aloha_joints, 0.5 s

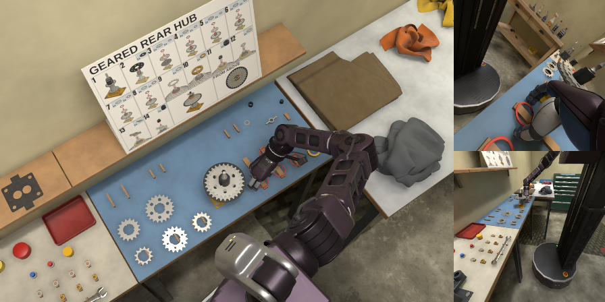R joints 26 66 -66 78 121 -53 -108, 334 -316 816, 0 2 -100, 0 100 2, 51, tips 13 8 105, 20 71 105, 5 71 105, -8 33 56, -18 33 50. Torso joints 784. Base. Camera 14 114 2256, 30 -26 -92, -67 -74 -1
[0.457, 1.143, -1.148, 1.354, 2.111, -0.921, -1.892, 0.63, 0.013, 0.008, 0.105, 0.020, 0.071, 0.105, 0.005, 0.071, 0.105, -0.008, 0.033, 0.056, -0.018, 0.033, 0.050, 0.784, 0.000, 0.000, 0.000]

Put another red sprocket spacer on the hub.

[0.457, 1.141, -1.148, 1.352, 2.109, -0.919, -1.892, 0.51, 0.013, 0.014, 0.104, 0.020, 0.066, 0.105, 0.005, 0.066, 0.105, -0.008, 0.033, 0.055, -0.018, 0.033, 0.049, 0.784, 0.000, 0.000, 0.000]
